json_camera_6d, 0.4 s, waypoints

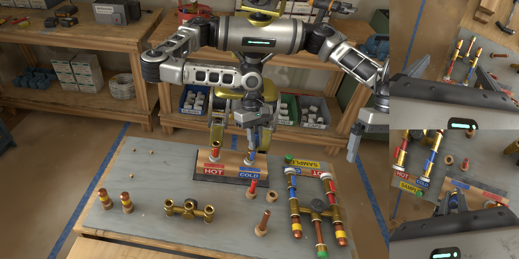R 194 46 818, 15 91 37, -91 28 -31, 15. L 447 68 633, -1 93 36, -100 -1 1, 110. Base. Camera 739, 0 -74 -67
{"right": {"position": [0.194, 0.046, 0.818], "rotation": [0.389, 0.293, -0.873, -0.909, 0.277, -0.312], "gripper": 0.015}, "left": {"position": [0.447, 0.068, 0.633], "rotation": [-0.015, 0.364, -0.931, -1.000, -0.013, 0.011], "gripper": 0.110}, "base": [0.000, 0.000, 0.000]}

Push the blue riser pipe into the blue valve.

{"right": {"position": [0.195, 0.045, 0.817], "rotation": [0.389, 0.293, -0.874, -0.909, 0.279, -0.311], "gripper": 0.000}, "left": {"position": [0.447, 0.068, 0.632], "rotation": [-0.015, 0.365, -0.931, -1.000, -0.013, 0.011], "gripper": 0.110}, "base": [0.000, 0.000, 0.000]}
